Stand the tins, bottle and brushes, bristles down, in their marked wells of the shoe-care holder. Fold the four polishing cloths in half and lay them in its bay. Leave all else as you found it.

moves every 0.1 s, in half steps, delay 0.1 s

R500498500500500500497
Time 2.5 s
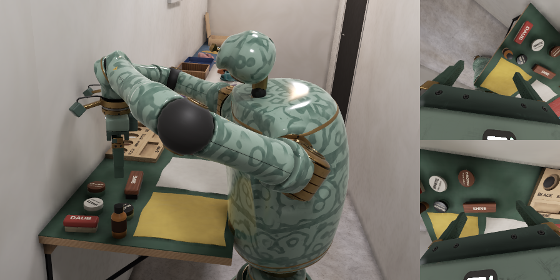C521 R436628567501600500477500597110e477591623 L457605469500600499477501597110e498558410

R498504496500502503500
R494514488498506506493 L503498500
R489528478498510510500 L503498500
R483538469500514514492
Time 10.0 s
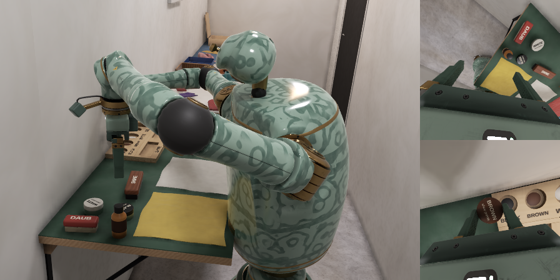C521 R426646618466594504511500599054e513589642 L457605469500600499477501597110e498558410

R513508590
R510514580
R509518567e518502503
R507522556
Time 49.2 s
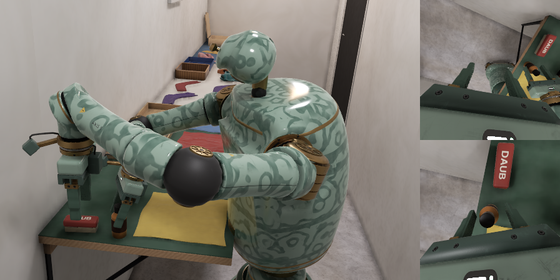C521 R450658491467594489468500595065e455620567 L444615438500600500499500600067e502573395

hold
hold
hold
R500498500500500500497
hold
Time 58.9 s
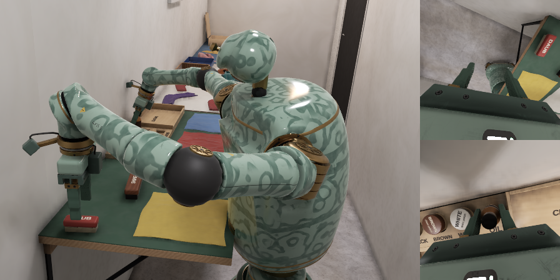C521 R432656685465594504511500599038e508592641 L444615437500600500499500600067e502573395

R502498501
hold
R503498500
hold
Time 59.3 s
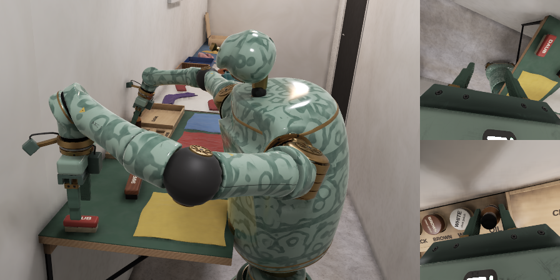C521 R432656685466594504511500599038e508592641 L444615438500600500499500600067e502573395

R500498500500500500497
R500498500500500500521
hold
hold
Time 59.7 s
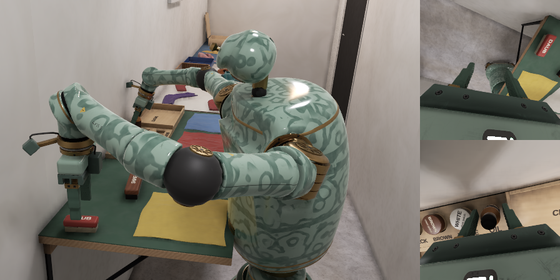C521 R432656685466594504511500599059e508592641 L444615438500600500499500600067e502573395

hold
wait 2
R504486501 L498502506
R506472499 L496506512
R507456500 L495508521
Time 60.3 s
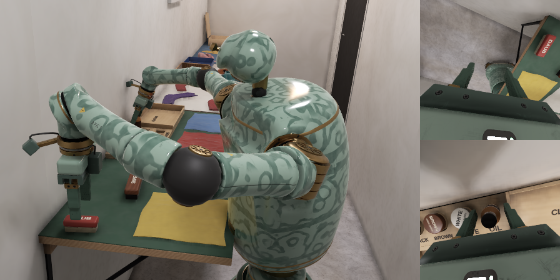C521 R432653685466594504511500599059e509591641 L444616439500600500499500600067e501574396

R508444499498500499500 L492512526500500500497
R510432500 L490516532500500500497
R511428498500498500500 L488518535
R512432486500494500500 L489516536
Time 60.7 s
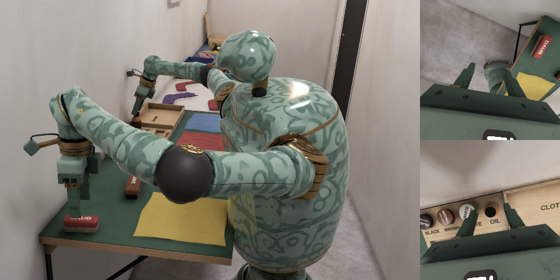C521 R434640684466594504511500599059e512589641 L441619446501600500499500600064e497575400

R512442469501488498500 L489516536
R514464449502478497500 L486516537
R513490429503470495500 L488518535
R515506415505464493500 L489518536
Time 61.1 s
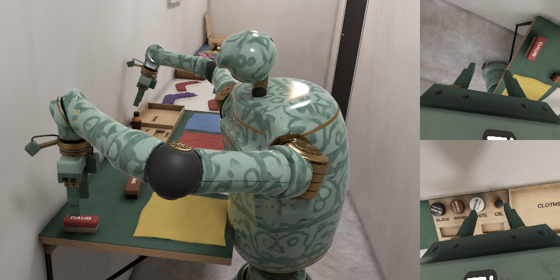C521 R436632674468595501496498600059e519585642 L439623453501600500499500600064e493576406

R516510411505464493503 L489516536
R516510411505462493500e529494501 L488516538
R516510411505462493500e522496500 L486516537
R516512411505462493500e517496500 L488516535
